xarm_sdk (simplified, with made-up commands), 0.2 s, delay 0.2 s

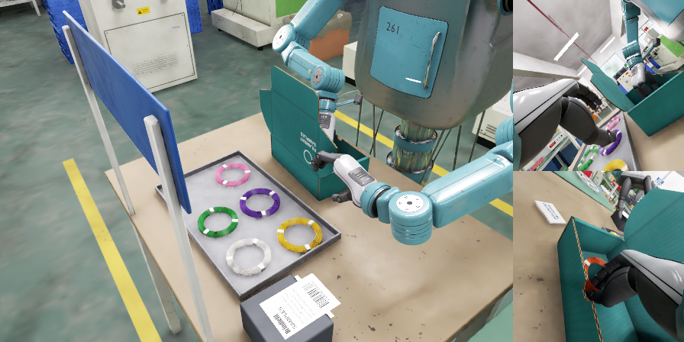R 360 -23 18, 1 1 -100, 77 63 2, 10, tips 14 32 125, 21 56 125, 5 58 126. L 495 135 122, 0 -70 -71, 0 71 -70, 59, tips 15 -10 124, 21 -84 126, 4 -84 125. Base. Camera 958 603 657, -41 -68 -61, -83 56 -6
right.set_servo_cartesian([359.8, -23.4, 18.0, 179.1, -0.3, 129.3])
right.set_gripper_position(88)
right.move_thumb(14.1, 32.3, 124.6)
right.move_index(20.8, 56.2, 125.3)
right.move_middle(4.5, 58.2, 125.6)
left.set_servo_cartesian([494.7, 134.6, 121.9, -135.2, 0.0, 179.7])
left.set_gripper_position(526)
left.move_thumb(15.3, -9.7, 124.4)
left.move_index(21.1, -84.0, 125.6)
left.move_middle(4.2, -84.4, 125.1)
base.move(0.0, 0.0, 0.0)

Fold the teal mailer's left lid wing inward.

right.set_servo_cartesian([359.3, -25.3, 6.0, 179.0, -0.2, 129.0])
right.set_gripper_position(0)
right.move_thumb(15.9, 47.7, 120.3)
right.move_index(20.3, 47.8, 122.3)
right.move_middle(4.7, 51.7, 122.9)
left.set_servo_cartesian([444.7, 144.6, 122.0, -134.9, 0.0, 184.4])
left.set_gripper_position(528)
left.move_thumb(15.5, -9.4, 124.4)
left.move_index(21.1, -84.2, 125.6)
left.move_middle(4.2, -84.3, 125.1)
base.move(0.0, 0.1, 0.0)
